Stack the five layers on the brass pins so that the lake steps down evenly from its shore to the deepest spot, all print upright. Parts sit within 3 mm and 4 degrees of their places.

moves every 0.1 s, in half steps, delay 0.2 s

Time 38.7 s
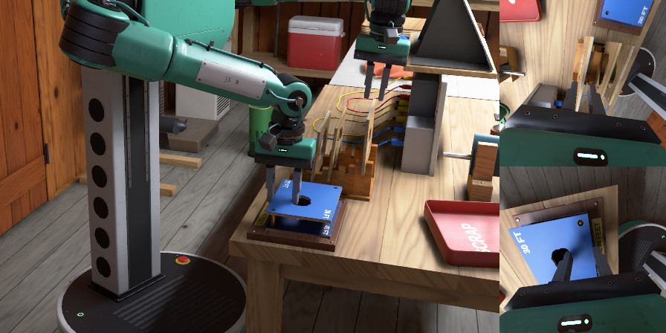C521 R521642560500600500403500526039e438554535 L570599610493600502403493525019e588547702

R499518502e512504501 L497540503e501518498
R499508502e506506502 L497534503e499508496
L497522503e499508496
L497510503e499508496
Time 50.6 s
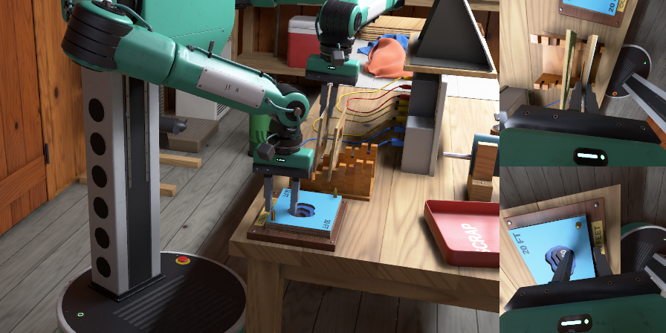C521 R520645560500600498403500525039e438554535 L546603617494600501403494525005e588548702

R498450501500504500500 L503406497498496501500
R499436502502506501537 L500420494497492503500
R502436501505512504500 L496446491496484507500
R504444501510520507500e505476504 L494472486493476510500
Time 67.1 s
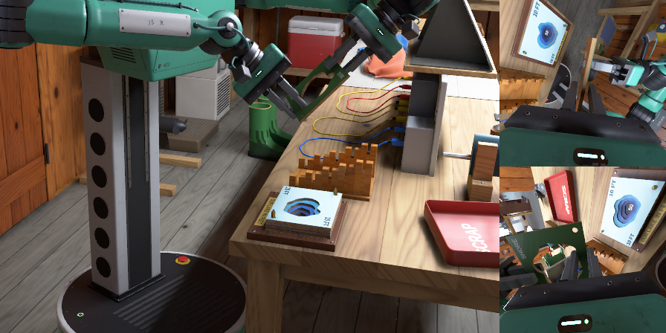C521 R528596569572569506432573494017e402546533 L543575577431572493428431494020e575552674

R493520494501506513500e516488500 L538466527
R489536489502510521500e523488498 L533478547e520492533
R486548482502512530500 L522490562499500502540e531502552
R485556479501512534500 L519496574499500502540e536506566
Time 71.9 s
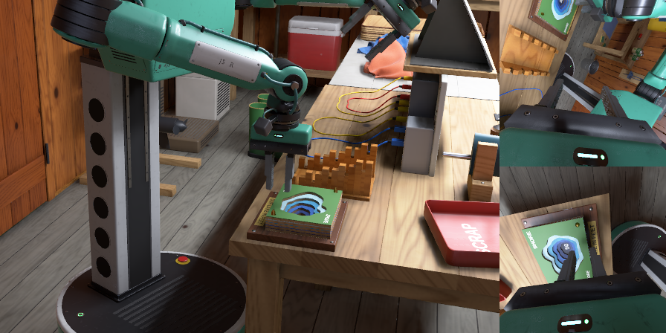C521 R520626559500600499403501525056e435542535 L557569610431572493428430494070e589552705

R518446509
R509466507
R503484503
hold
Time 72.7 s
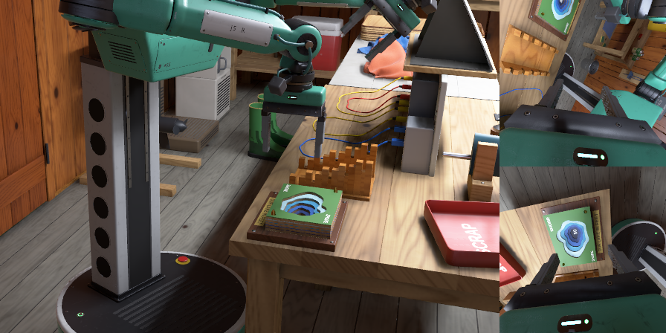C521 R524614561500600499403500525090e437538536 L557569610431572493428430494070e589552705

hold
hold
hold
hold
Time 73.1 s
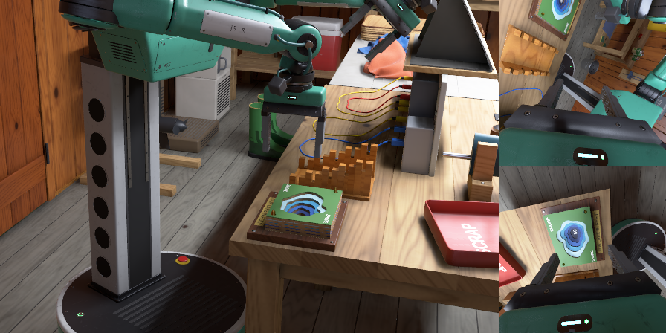C521 R524614561500600499403500525090e437538536 L557569610431572493428430494070e589552705

hold
hold
hold
hold
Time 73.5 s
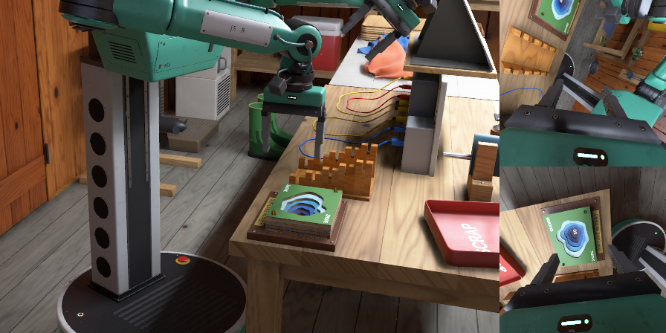C521 R524614561500600499403500525090e437538536 L557569610431572493428430494070e589552705

done
